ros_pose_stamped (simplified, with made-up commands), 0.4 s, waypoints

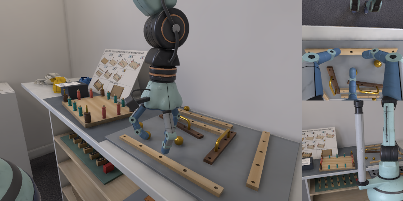R 319 -116 67, 0 1 -100, 48 88 1, 56, tips 0 -41 143, 29 17 135, -29 17 135. Base. Camera 33 -362 284, 69 66 -30, 70 -71 3
pose: {position: {x: 0.3190, y: -0.1163, z: 0.0670}, orientation: {x: -0.246, y: -0.969, z: -0.004, w: 0.001}}
gripper: {position: 0.0563}
thumb: {thumb_x: 0.0000, thumb_y: -0.0415, thumb_z: 0.1431}
index: {index_x: 0.0290, index_y: 0.0167, index_z: 0.1349}
middle: {middle_x: -0.0290, middle_y: 0.0167, middle_z: 0.1349}
base: {forward: 0.0000, left: 0.0000, turn_left: 0.000}

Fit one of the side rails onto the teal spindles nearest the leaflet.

pose: {position: {x: 0.3184, y: -0.1199, z: 0.0490}, orientation: {x: -0.246, y: -0.969, z: 0.000, w: 0.000}}
gripper: {position: 0.0452}
thumb: {thumb_x: 0.0000, thumb_y: -0.0342, thumb_z: 0.1357}
index: {index_x: 0.0264, index_y: 0.0158, index_z: 0.1328}
middle: {middle_x: -0.0263, middle_y: 0.0159, middle_z: 0.1328}
base: {forward: -0.0002, left: -0.0002, turn_left: 0.000}
